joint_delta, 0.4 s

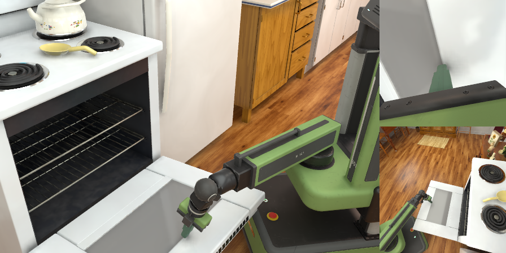R joints -28 35 -17 -85 -16, 595 205 393, 22 -22 -95, -67 68 -31, 0. Torso joints 136. Camera 736 1192 1451, -13 -84 -52, -99 15 1

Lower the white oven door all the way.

R488497416517517503
